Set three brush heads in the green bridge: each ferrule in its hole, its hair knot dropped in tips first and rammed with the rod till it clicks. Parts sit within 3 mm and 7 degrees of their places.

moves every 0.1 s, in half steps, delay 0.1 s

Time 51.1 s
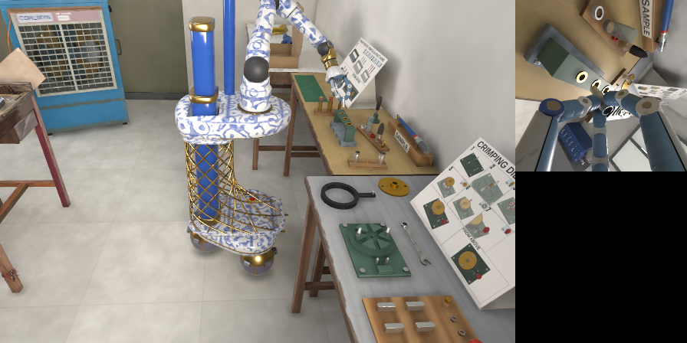C534 R597658624529569434522428434009t500490643i513504645m486506646e513566678

Rt500502499i488496494m512495493
Rt500503499m513495493
Rt500502499m512497494
Ri488498494
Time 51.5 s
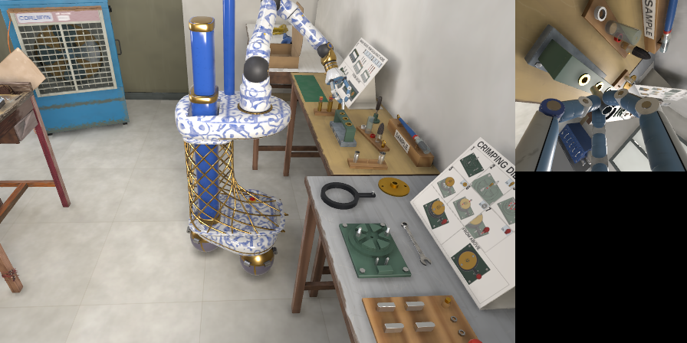C534 R597659623529570435522428434008t500491643i513503645m487504645e514567678

Rm511498495
R500504500501500502500t500501500i489498495
R504512498504498505500
R506518498504498505500t500501499
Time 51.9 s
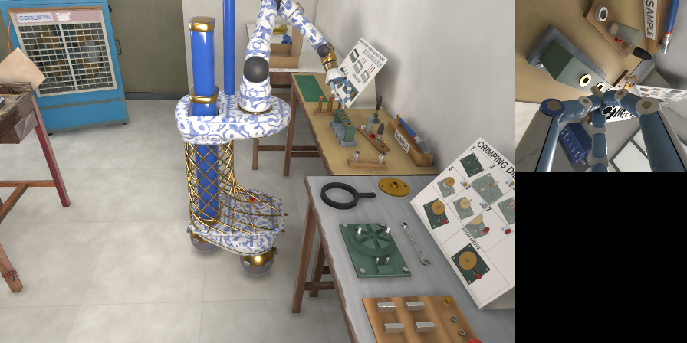C534 R598660624529570435523429433009t500491643i513503645m486504645e515567678

R502518499i489499495m511499495
R498516501i490499496m510499496
R498510501i488498495m512498495
R500506500t500503498i486497493m514496493
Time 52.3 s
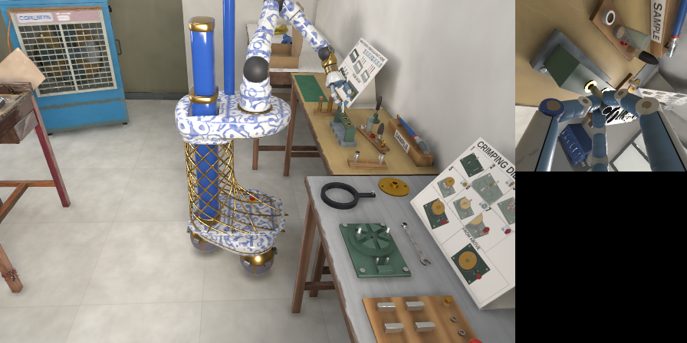C534 R598663623528572436525430433009t500491643i513503645m486505645e517568678

R501504502t500504498i485496492m515496492
R499502503501500502500
R498500501503500501500
R501500497508500503500i484496492m515496492
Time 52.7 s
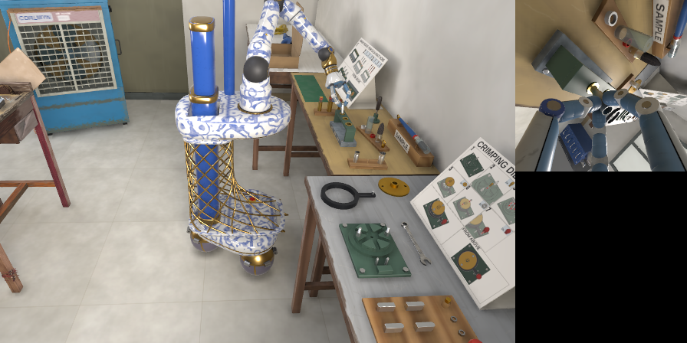C534 R598664624528572437525431432008t500492642i513503645m487504645e518568679

R502500495513500505500
R504500490516500508500i484497492
R504500490518500508500
R502500490518500508500m515497493
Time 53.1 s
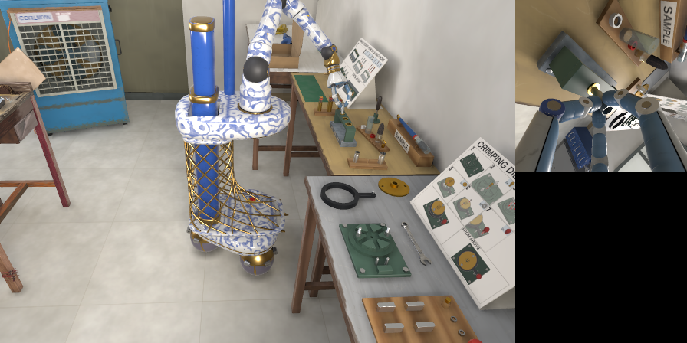C534 R598665623524579444528439426008t500492642i513503645m487504645e521563672

R502502490516500508500
R503504492514500507500t500502499
R504506494511500506500
R502508495508500503500i485498493
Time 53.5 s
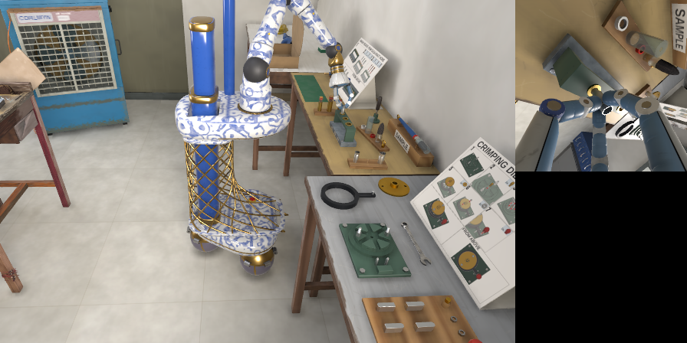C534 R599665621520586454531449420008t500492642i513503645m487504645e525558663

R501508497
R500506500
hold
hold
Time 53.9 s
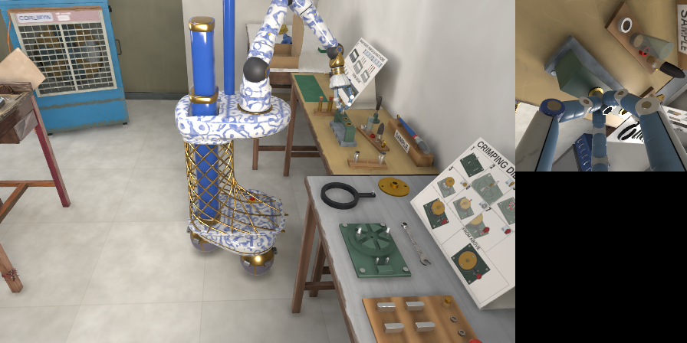C534 R599667621519587456531452418008t500492642i513504645m487505645e527557661

hold
Rt500501500i492499497m508499497
R499498498t500500499i499500500m501500500
Rt500499500i501500500m499500500
R500496500t500498500i501501500m499501500
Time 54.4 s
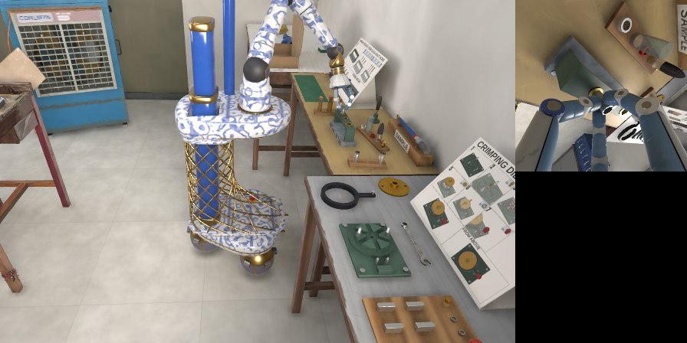C534 R599667621519588456531452418009t500491642i513504646m486505646e527557661

R500496500t500498500i501502499m499501499
R500496500t500497500i502502499m498502499
R499490498t500489502i508507500m492507500
R499480498t500482503i512510501m488510501
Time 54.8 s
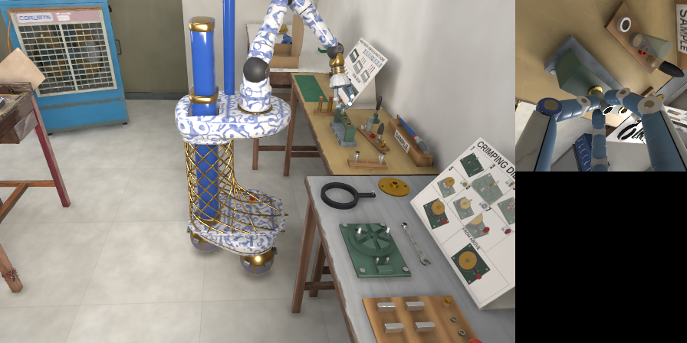C534 R599666621519588456531452418014t500489642i515505645m484506645e527557660

R499468492501498502500t500482503i512510501m488509501
R500464480501496502500t500488502i508507501m492506501
R503476449504490505500t500494502
R504490420508484510500t500497501
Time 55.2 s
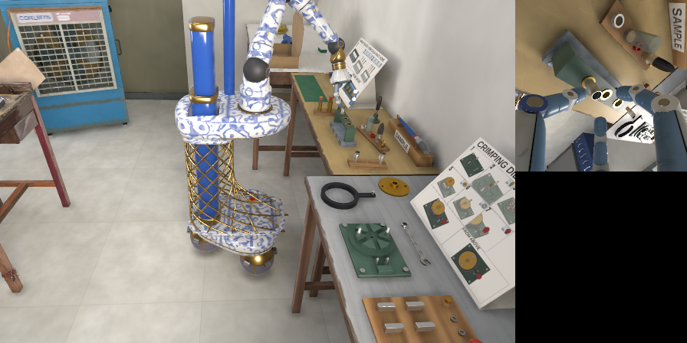C534 R599660619519588457533452418047t500469646i528515646m472515646e524554656

R504502401514480512500
R506508394514474514500
R505510392515470515500i501500500
R503510397518470516500
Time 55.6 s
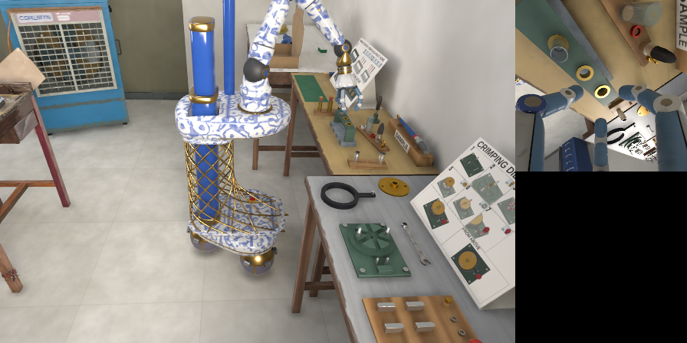C534 R600660600518593468549463421052t500466647i529517646m470517646e530549638

R503510399518470516500
R503512399517470515500
R503514399517470515500
R504514394517470515500
